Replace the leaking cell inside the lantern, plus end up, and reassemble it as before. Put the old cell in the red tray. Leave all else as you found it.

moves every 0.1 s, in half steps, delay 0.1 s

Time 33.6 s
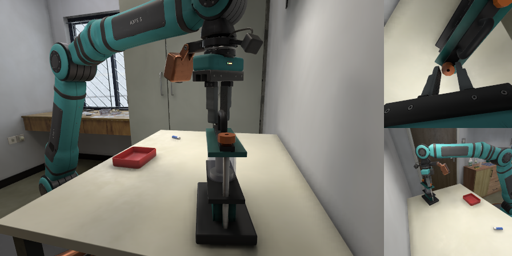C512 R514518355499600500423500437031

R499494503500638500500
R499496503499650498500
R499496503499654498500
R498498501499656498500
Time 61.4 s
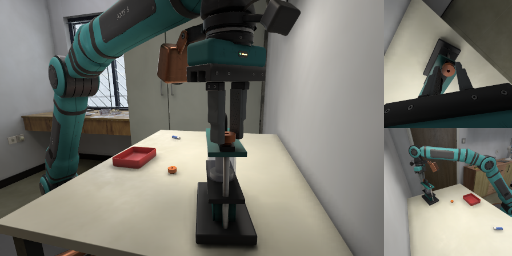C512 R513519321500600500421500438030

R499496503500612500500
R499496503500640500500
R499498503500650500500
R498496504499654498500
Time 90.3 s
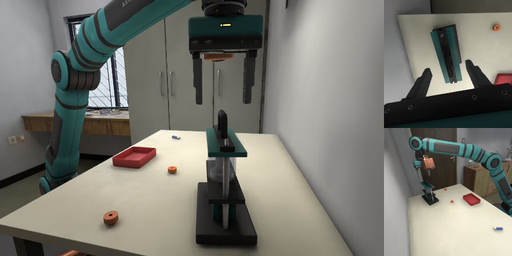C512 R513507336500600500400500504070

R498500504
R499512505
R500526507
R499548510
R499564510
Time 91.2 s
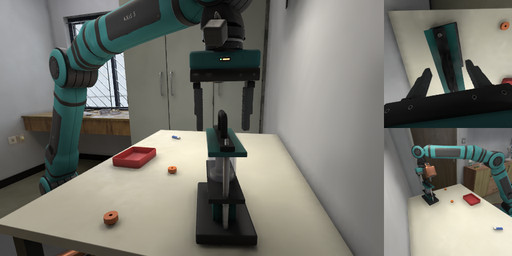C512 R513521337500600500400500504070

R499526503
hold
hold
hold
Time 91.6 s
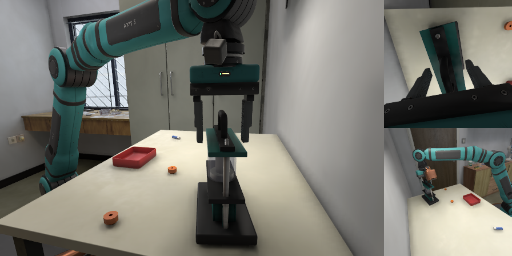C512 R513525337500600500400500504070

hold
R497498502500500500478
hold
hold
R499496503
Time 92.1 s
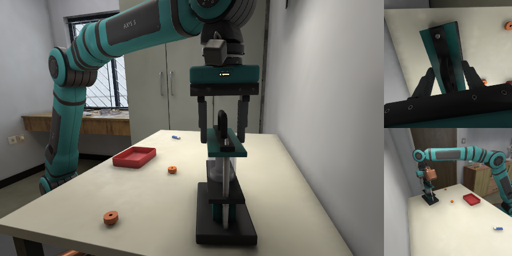C512 R513525337500600500400500504055

R499486503
R499468503500500500490
R499446503
R499430505
R503424517
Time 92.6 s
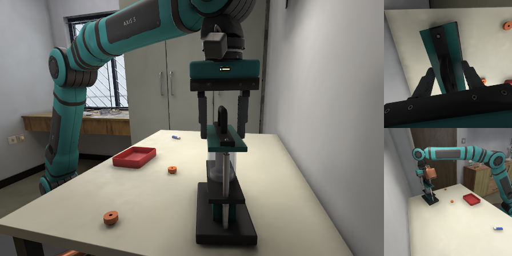C512 R513520337500600500400500504055

R509426539
R517434569
R528444602
R534460629
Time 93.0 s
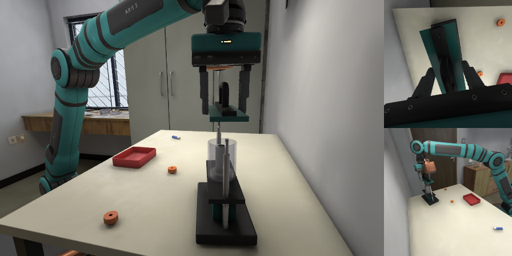C512 R515510343500600500400500504055

R539480642
R540506643
R538530640
R533550627
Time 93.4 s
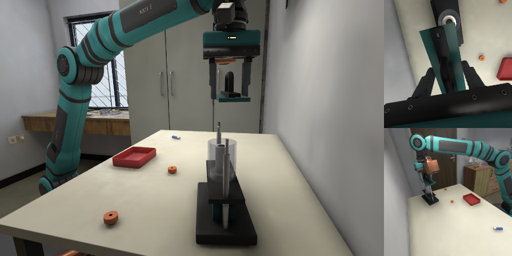C512 R522507364500600500400500504055

R528562607
R522568585
R517572564
R513574553
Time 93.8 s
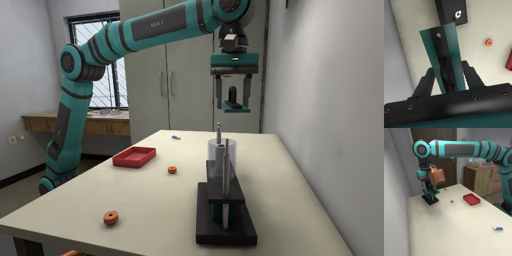C512 R526517380500600500400500504055

R508572542
R506572534
R505572527
R504572523
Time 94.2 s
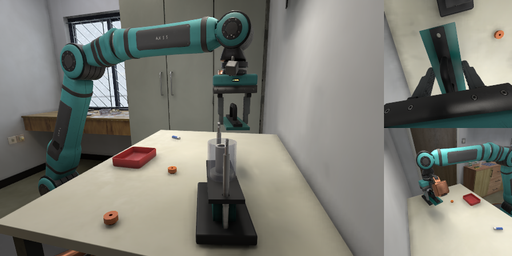C512 R528529386500600500400500504055

R504572519
R502572515
R501574513
R502572511
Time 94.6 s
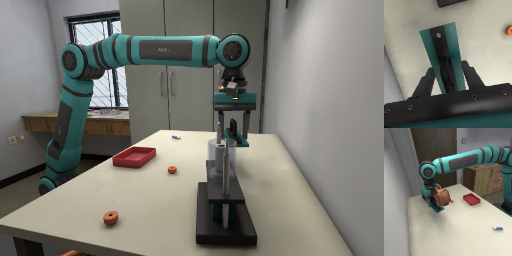C512 R529541389500600500400500504055

R501572509
R500570507
R500566507
R499560505
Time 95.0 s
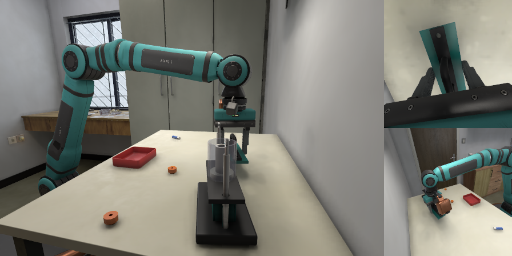C512 R529553390500600500400500504055

R499550503
R498536501
hold
hold
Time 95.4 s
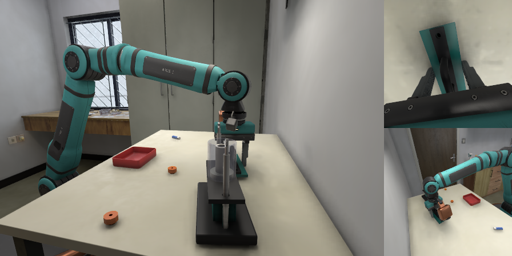C512 R530560391500600500400500504055

hold
hold
hold
R497500499
hold
hold
R498496501
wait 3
R498498501500500500515
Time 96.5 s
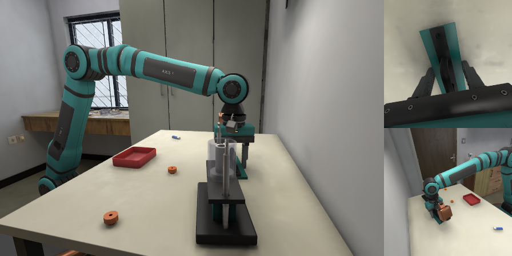C512 R530561391500600500400500504055

hold
hold
hold
R498490501
R499476498
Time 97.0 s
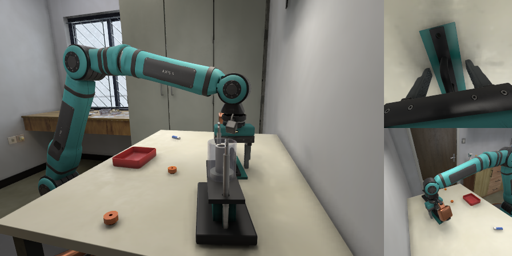C512 R530561391500600500400500504070

R498450497
R497416495
R496388489
R492366479
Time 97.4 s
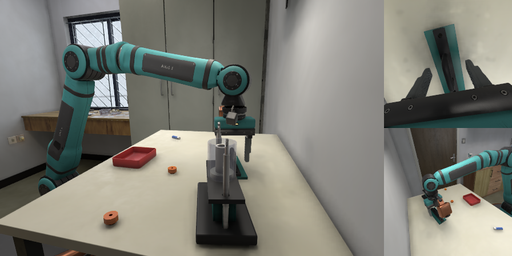C512 R529551390500600500400500504070

R488360463
R483362443
R477372425
R470386406
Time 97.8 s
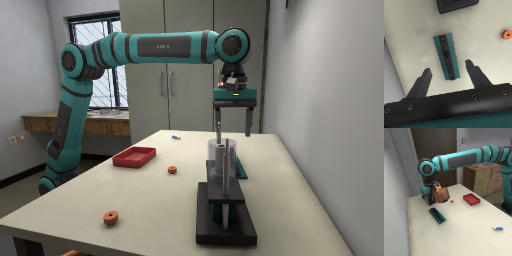C512 R527530383500600500400500504070

R467400392
R463416378
R460432368
R458450362
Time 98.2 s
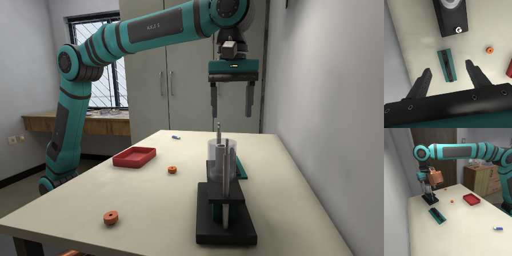C512 R522516366500600500400500504070

R459466359
R458484362
R462500376
R469514404
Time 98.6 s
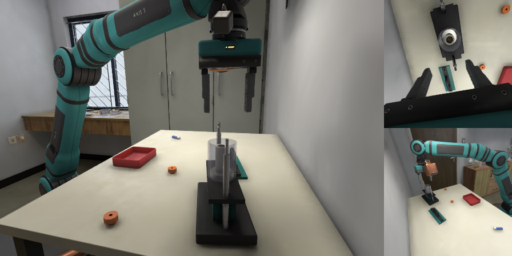C512 R516513344500600501400500504070

R479520436
hold
R495506487
hold
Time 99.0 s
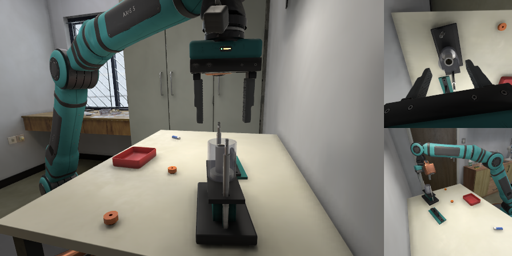C512 R513516336500600500400500504070

hold
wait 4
R499496505
hold
hold
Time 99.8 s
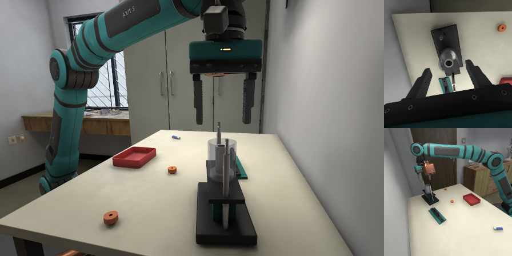C512 R513516336500600500400500504070

hold
R499496503
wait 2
R499512505
R498530508
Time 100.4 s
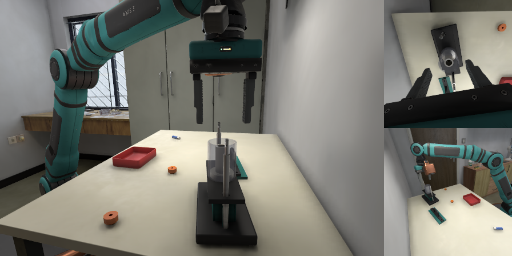C512 R513516336500600500400500504070

R500556512
R498578513
R499592510
R499598505
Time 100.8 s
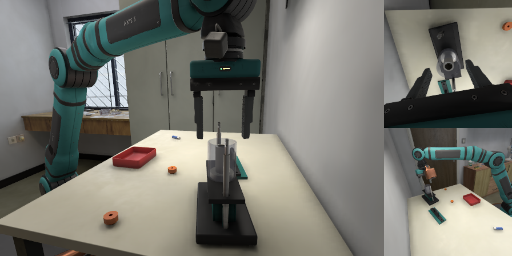C512 R513526337500600500400500504070

R499590503
R499576503
R498558504
R498544504
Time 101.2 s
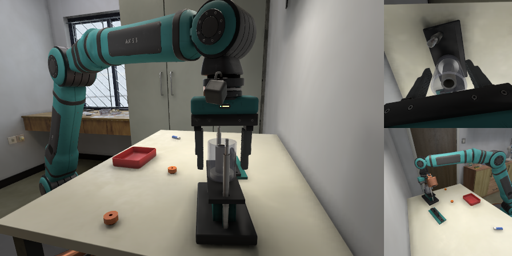C512 R513539337500600500400500504070

R498526504
R499514503
hold
hold
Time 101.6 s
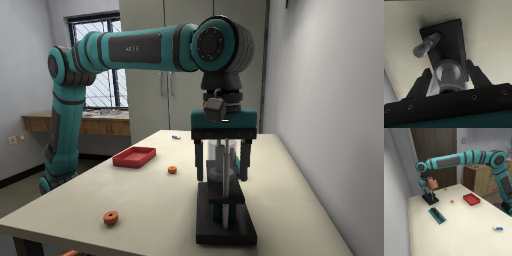C512 R513543337500600500400500504070

hold
hold
R498496501498500501478
hold
hold
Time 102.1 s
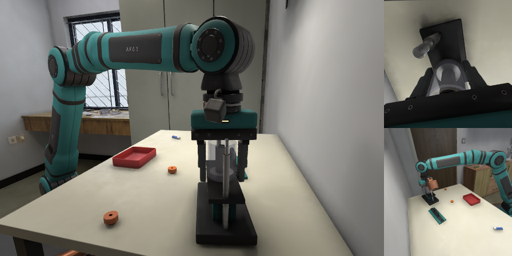C512 R513544337500600500400500504056

hold
R499488503
R499470503
R499444503500500500490
R498416504
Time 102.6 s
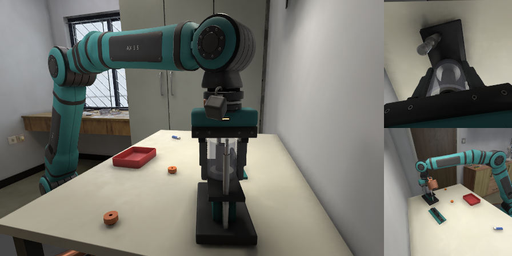C512 R513542337499600500400499504055

R498394504
R499382503
R499380503
R499388503
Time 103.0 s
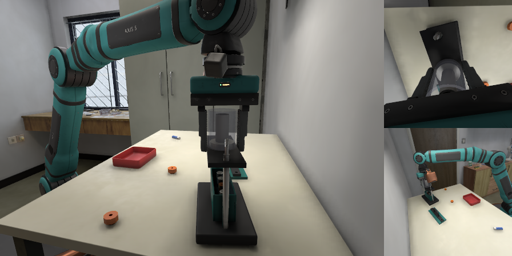C512 R513524337500600500400500504055

R491406505
R478428510
R455458517
R427490526
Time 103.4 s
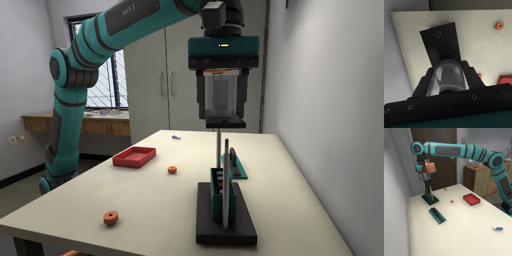C512 R511512338499600500400499504055

R407524531
R397556535
R404578533
R416592531
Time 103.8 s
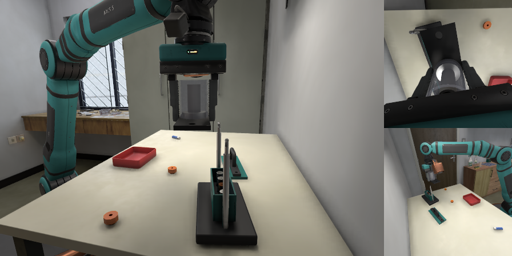C512 R499517342500600500400500504055

R432596526
R445598521
R458598515
R467598510
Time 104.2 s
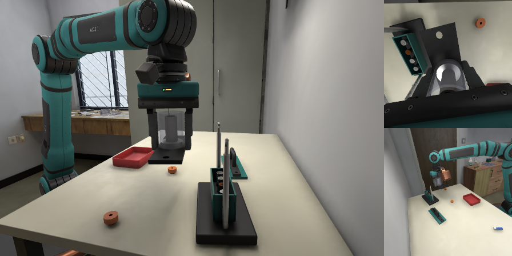C512 R488532346500600500400500504055

R475600508
R481598507
R486592508
R491580505
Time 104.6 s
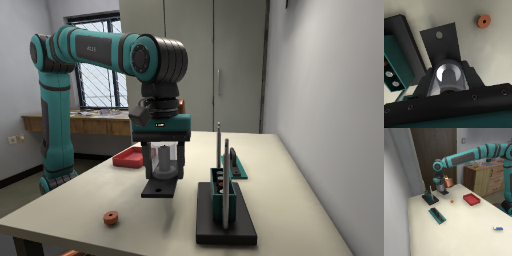C512 R484550347499600500400500504055

R494564506
R495550503
R498534504
hold
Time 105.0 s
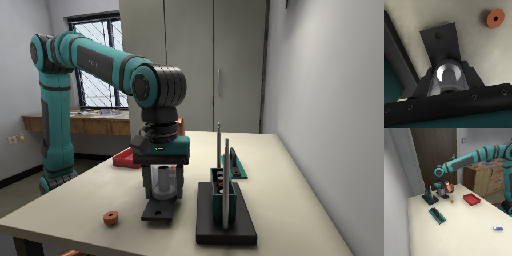C512 R484560347499600500400499504055

hold
hold
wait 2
R498498501500500500515
hold
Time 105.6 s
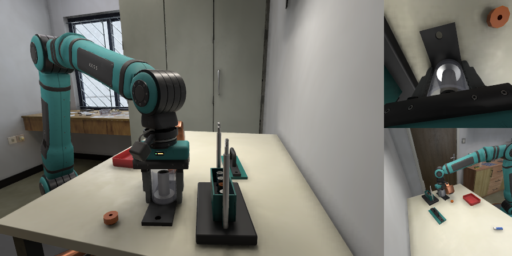C512 R484561347500600500400500504055

hold
hold
R499494503
R501480502
R501462502
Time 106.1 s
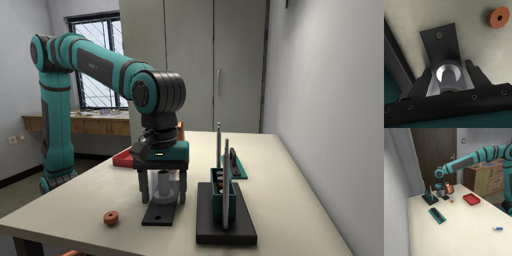C512 R484561347500600500400500504070

R499432503
R499408503
R501394502
R511390498
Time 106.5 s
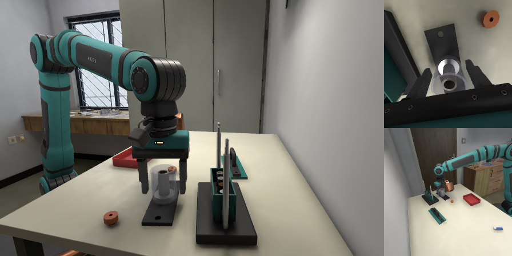C512 R484551347500600500400500504070

R530400492
R553414483
R582436470
R605458461499500498483
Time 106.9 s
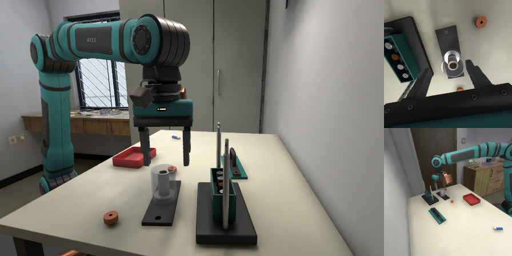C512 R489536346500600500400500504070

R618480456
R616496457
R596504467
R574506475
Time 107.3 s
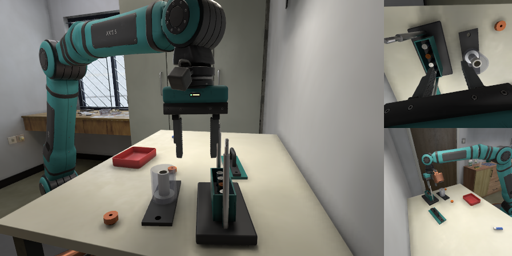C512 R506533339500600500400500504053

R543504486
hold
hold
hold
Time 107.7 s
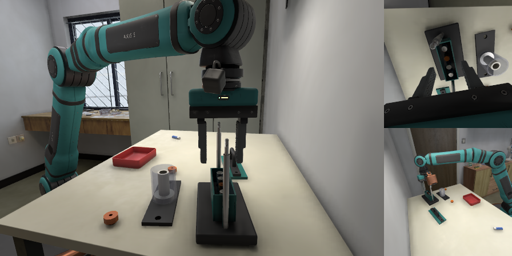C512 R513534336500600500400500504053

hold
hold
R500514507
R499530510500502500500
R500548512
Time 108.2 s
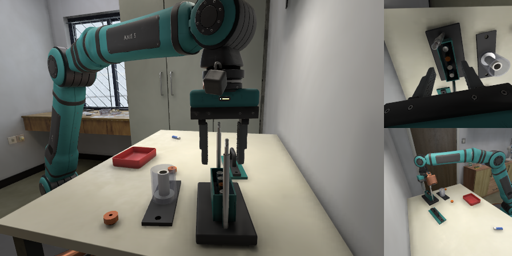C512 R513536336500600500400500504053

R499554510
R500554507
R499546505
R498530504
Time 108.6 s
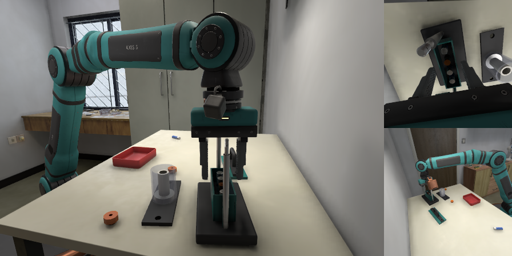C512 R514544337500600500400500505053

hold
hold
hold
hold
R499498503500500500482
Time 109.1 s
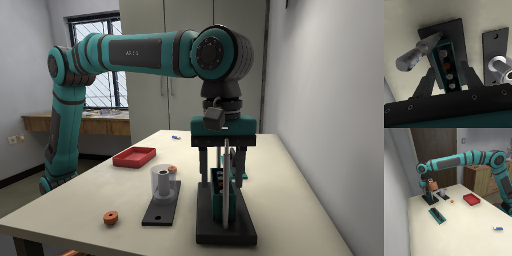C512 R513546337500600500400500505053

hold
hold
hold
R499486503
R499470503500500500496
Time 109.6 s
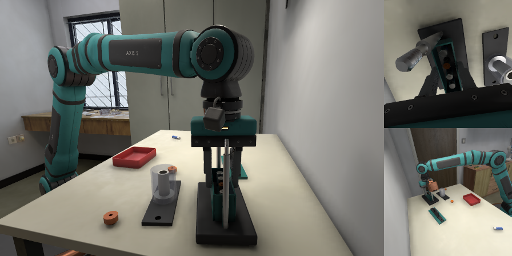C512 R513546337500600500400500505038

R499446503
R499424503
R497412502
R490412503
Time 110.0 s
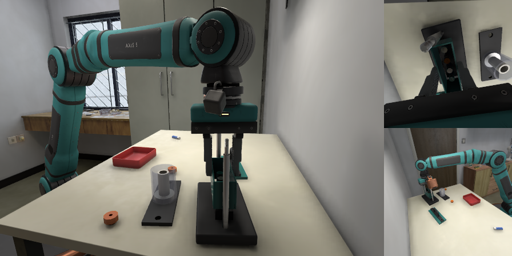C512 R513537337500600500400500505038

R472428503
R446450504
R428468508
R424472517
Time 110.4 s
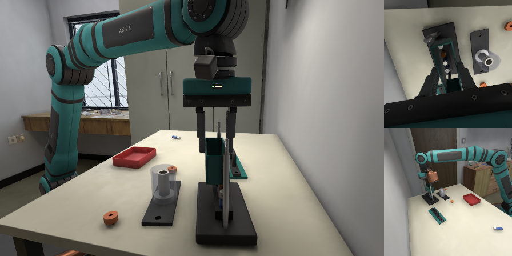C512 R507528338500600500400500505038

R429472537
R437472567
R444478598
R455488624
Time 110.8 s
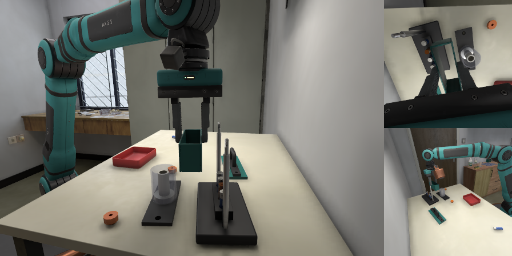C512 R497525345500600500400500505038

R470504638
R485520644
R503540642
R517558636500498500500
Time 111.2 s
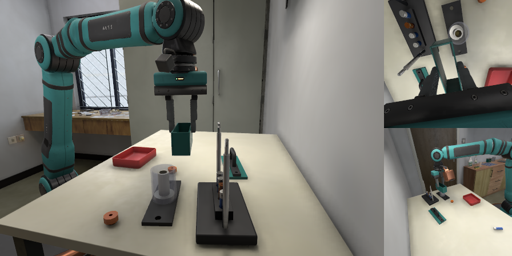C512 R494527367500600499400500505038

R529576617
R537592594
R535596568
R527586542
